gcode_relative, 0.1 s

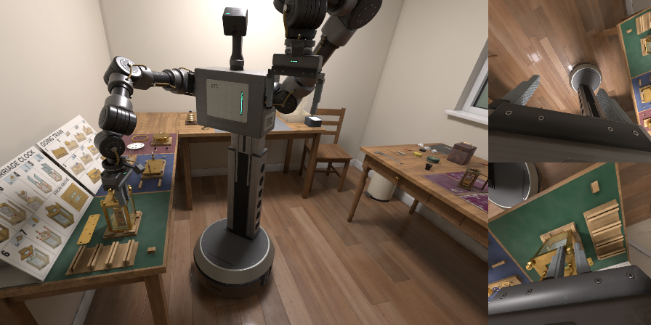R 626 -110 152, -1 1 -100, 86 52 -1, 19. L 425 375 514, 0 0 -100, 0 -100 0, 110. Base. Camera 1014 539 647, -80 -39 -46, -46 88 5

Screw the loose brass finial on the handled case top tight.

T1 G91 G1 X0.0 Y0.0 Z0.0 A-0.1 B0.0 C1.4 S0.0
